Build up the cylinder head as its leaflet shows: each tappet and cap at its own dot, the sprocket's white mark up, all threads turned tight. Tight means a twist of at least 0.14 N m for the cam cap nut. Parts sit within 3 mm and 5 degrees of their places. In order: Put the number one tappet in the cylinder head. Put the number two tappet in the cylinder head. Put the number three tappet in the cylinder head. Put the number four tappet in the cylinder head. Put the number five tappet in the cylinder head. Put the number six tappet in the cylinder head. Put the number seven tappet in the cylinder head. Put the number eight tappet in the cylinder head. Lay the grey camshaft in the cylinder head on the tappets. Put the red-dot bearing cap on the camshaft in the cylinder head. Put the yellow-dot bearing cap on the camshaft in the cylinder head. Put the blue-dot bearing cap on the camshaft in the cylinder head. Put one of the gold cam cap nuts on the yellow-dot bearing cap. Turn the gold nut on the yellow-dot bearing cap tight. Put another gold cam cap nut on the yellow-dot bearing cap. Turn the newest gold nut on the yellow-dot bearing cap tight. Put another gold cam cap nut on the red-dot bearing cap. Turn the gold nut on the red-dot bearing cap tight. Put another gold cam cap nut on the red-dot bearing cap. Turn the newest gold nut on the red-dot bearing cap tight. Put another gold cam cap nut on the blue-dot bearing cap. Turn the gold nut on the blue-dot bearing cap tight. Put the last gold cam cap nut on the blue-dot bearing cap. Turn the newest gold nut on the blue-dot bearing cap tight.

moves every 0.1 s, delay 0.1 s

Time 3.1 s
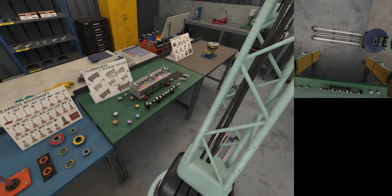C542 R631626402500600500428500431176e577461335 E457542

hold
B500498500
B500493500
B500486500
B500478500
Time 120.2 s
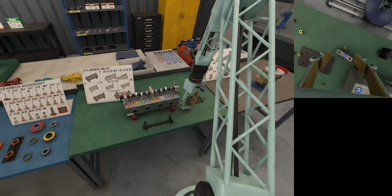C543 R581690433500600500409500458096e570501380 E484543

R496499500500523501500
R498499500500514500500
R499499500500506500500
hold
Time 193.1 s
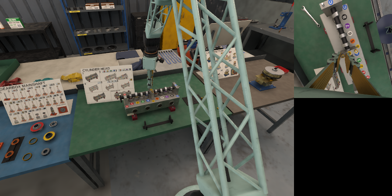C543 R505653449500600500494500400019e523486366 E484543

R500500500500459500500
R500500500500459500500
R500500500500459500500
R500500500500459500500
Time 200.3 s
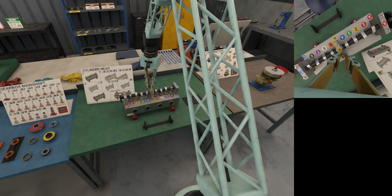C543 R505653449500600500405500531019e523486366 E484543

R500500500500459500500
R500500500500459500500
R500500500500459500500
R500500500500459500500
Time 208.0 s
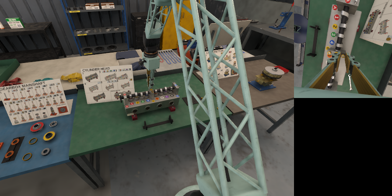C543 R505654449500600500456500590019e522487367 E484543

R500500500500459500500
R500500500500459500500
R500500500500459500500
R500499500500459500500
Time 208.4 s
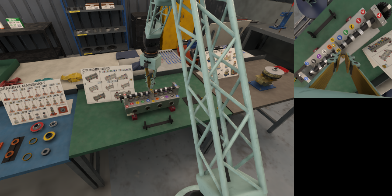C543 R505654449500600500412500547019e522487366 E484543

R500499500500459500500
R500500500500459500500
R500501500500459500500
R500500500500459500500
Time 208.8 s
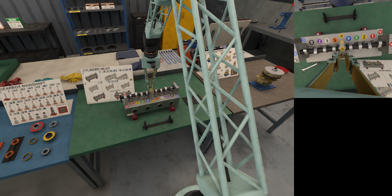C543 R505654449500600500401500487019e523486366 E484543

R500500500500459500500
R500500500500459500500
R500500500500459500500
R500500500500459500500
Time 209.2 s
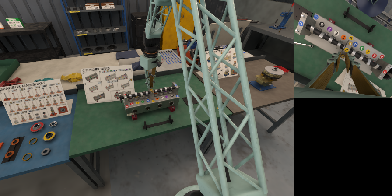C543 R505654449500600500427500432019e523486366 E484543

R500500500500459500500
R500500500500459500500
R500500500500459500500
R500500500500458500500
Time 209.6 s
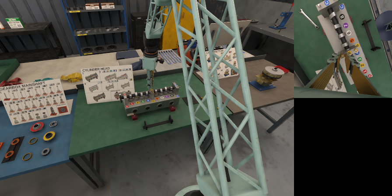C543 R505654449500600500488500401019e523486366 E484543

R500500500500459500500
R500500500500459500500
R500500500500459500500
R500500500500459500500
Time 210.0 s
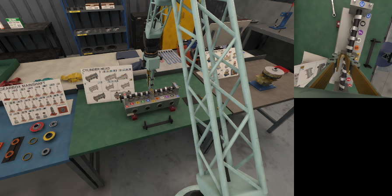C543 R505654449500600500549500413019e523487367 E484543

R500500500500459500500
R500500500500459500500
R500500500500466500481
R500500500500482500500
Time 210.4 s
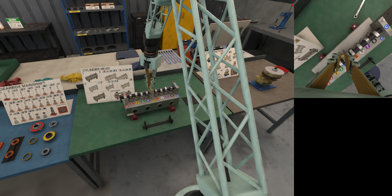C543 R505654449500600500587500451019e523487366 E484543

R500500500500495500500
hold
R500500500
hold
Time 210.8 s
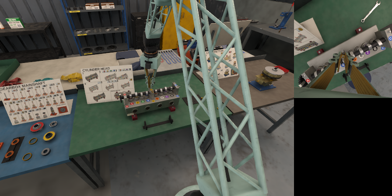C543 R505654449500600500594500466012e523487366 E484543

R500500500500506500500
R500500500500522500500
R500500500500535500500
R500500500500539500500
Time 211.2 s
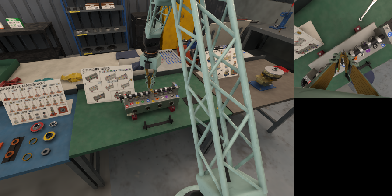C543 R505654449500600500584500446012e523487367 E484543

R500500500500540500500
R500500500500540500500
R500500500500540500500
R500500500500540500500
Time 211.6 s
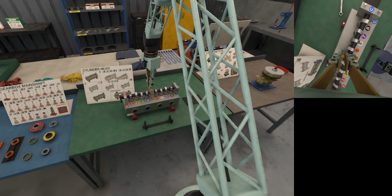C543 R505654449500600500538500408012e523487367 E484543

R500500500500540500500
R500500500500540500500
R500500500500540500500
R500500500500540500500
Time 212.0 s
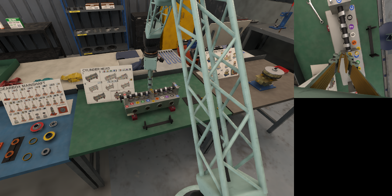C543 R505654449500600500486500401012e523487367 E484543

R500500500500540500500
R500500500500540500500
R500500500500540500500
R500500500500539500500
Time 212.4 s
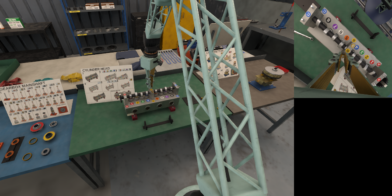C543 R505654449500600500432500427012e523487367 E484543

R500500500500540500500
R500500500500540500500
R500500500500540500500
R500500500500540500500
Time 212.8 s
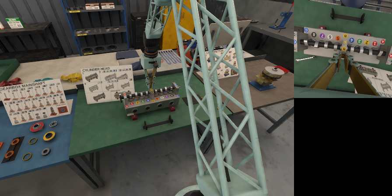C543 R505654449500600500402500478012e523487366 E484543

R500500500500540500500
R500500500500540500500
R500500500500540500500
R500500500500540500500
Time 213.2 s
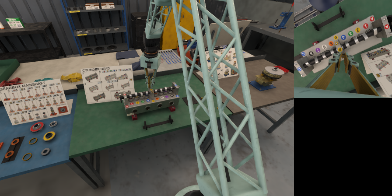C543 R505654449500600500407500538012e523487366 E484543

R500500500500539500500
R500500500500540500500
R500500500500540500500
R500500500500539500500
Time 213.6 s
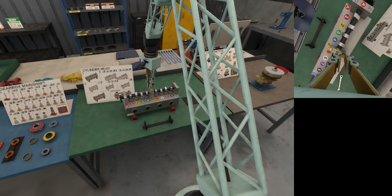C543 R505654449500600500445500584012e523487367 E484543

R500500500500534500500
R500500500500529500500
R500500500500527500500
R500500500500527500500
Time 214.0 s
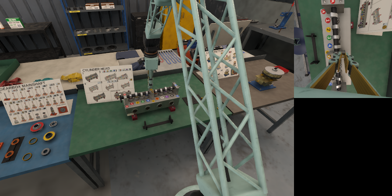C543 R505654449500600500499500600012e523487367 E484543

R500500500500527500500
R500500500500525500500
R500500500500516500500
R500500500500507500500
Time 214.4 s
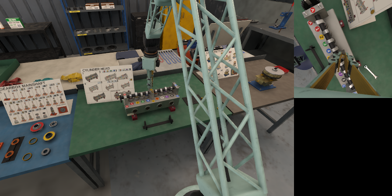C543 R505654449500600500532500595012e522487367 E484543

hold
hold
R500500500500502500512
hold
hold
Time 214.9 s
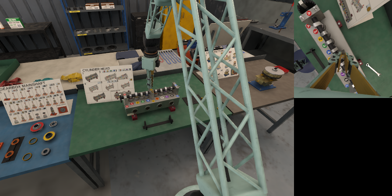C543 R505654449500600500536500593012e522487367 E484543

hold
hold
hold
R500498500
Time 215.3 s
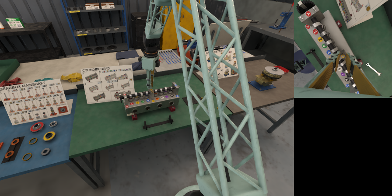C543 R505654449500600500538500593024e522487367 E484543

R502490500500499500500
R508482501500496500500
R528481504500491500500
R549487507499485500500
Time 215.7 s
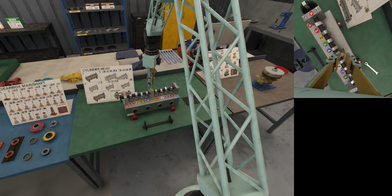C543 R507649450500600500533499594024e524485365 E484543

R563494509499482501500
R567497509500481500500
R568498508500481499500
R567500509500481499500
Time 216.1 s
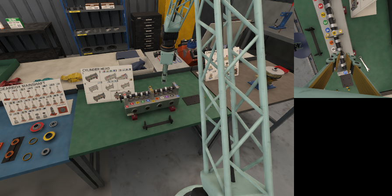C543 R534646453499600500507500600024e538483365 E484543

R568504510500481499500
R567509509500481498500
R565515509500481498500
R564521509501481498500
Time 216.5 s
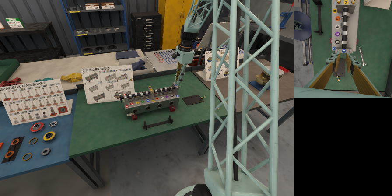C543 R563648457498600499478500598024e554486368 E484543

R562528508501481498500
R559532508501481498500
R556537509501481498500
R555540508501481498500
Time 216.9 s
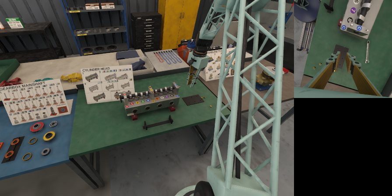C543 R589660461498600499451500587024e570495375 E484543

R554541508502481498500
R553541508502481498500
R550542507502481498500
R543542506502483498500
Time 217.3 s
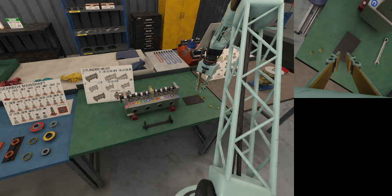C543 R614680464498600498426500567024e589513384 E484543

R528534504502488498500
R513525502502492498500
R503513501
R500505501501499498500
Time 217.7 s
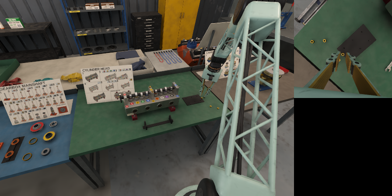C543 R623691465499600499417499556024e595522388 E484543

hold
hold
hold
hold
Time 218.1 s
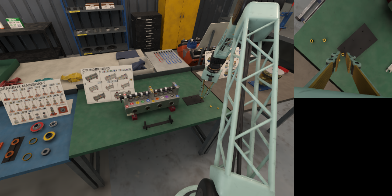C543 R623691465500600500417500556024e595522388 E484543

R500507500
R500515500500501500500
R500519501
R500517501500501499500
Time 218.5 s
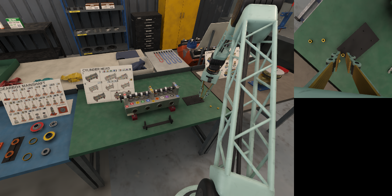C543 R623695465500600499418500557024e595524389 E484543

R500510500
R500505500501500500476
hold
hold
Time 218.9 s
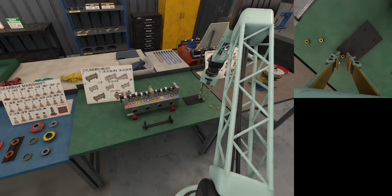C543 R623699465500600500418500557017e595527391 E484543

hold
hold
hold
R500498500
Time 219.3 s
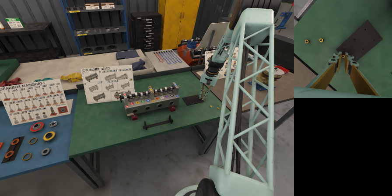C543 R623699465500600500418500557012e595527391 E484543

R500489500500498500500
R498478499500494500500
R491462497500484500500
R481452494499473500500
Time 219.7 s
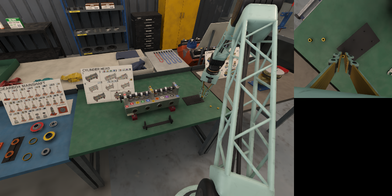C543 R621690465500600501412499547012e593520387 E484543

R466451490499466500500
R455456487498463500500
R449459486498463500500
R448460485498463500500
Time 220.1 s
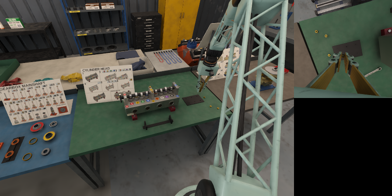C543 R604670460501600502400501496012e581502378 E484543

R448461485497463501500
R447462485497463501500
R444465484497463502500
R442470483498463502500
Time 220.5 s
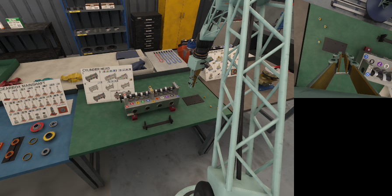C543 R584656454502600502414502450012e569491371 E484543

R440477483498462501500
R438482482498462501500
R436488481498463501500
R436493481498463502500
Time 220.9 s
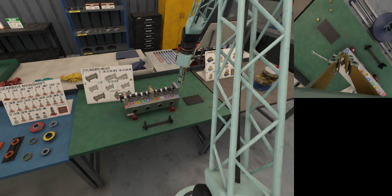C543 R558646447502600502454502411012e554480362 E484543

R435498481498463502500
R435501481498463502500
R434503481499463502500
R435503481499463502500
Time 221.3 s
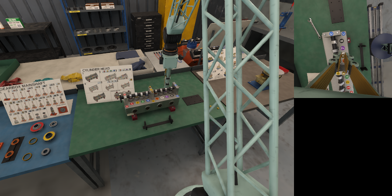C543 R531645439501600501507501400012e539476357 E484543

R435502481499462502500
R435502481499463501500
R435502482499463502500
R434502482499463502500
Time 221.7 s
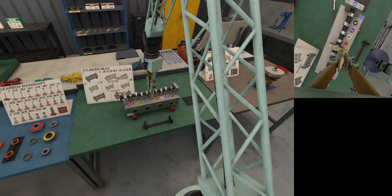C543 R500646429502600501565500424012e520475352 E484543

R435502482499463502500
R435502481499463502500
R439503482499465502500
R445504484499468502500
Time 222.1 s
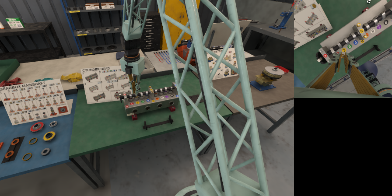C543 R473647422502600501595499468012e504476348 E484543

R459507488499476502500
R475508493499485502500
R489507497499493502500
hold
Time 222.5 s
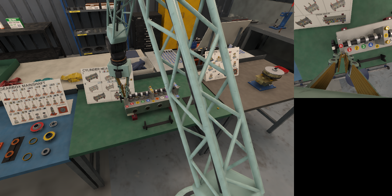C543 R460650418501600500600499493012e497478347 E484543

R500500500
R500500501500500501500
hold
hold
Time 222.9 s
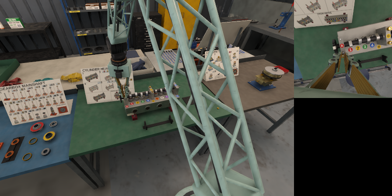C543 R460650418500600500600500494012e498478348 E484543

R500500503
R500500506
R500500507
R501500506
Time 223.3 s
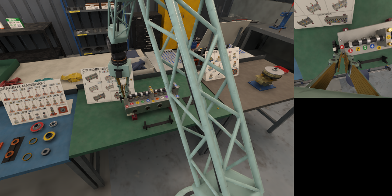C543 R460650420500600500600500494012e498479348 E484543

R501502503
R500504501
R500504500
R500504500
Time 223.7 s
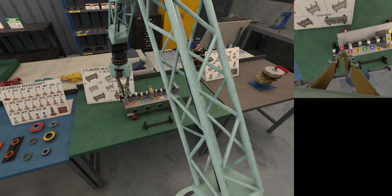C543 R460651421500600500600500494012e497480350 E484543

R500504500
R500504500500503500500
R500502500500517500500
R500501500500533500500
